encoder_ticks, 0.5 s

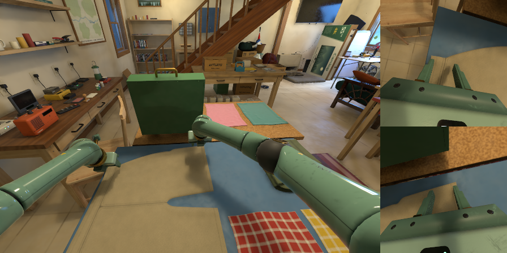R joints 76 23 -73 48 67 -70 65, 709 -278 826, 49 -13 -86, -26 -96 0, 46. L joints 78 15 -79 46 79 -60 35, 707 147 824, 48 -13 -87, -27 -96 0, 46. Torso joints 279. Base. Head -20 34. Camera 146 -30 1339, 79 -28 -55, -34 -94 -1
2915,2310,1220,2595,2813,1255,2789,46,2940,2219,1150,2573,2942,1361,2449,46,279,0,0,2048,1820,2440

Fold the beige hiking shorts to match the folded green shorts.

2914,2308,1220,2590,2810,1260,2787,46,2939,2209,1153,2552,2946,1369,2432,46,279,0,0,2048,1820,2440
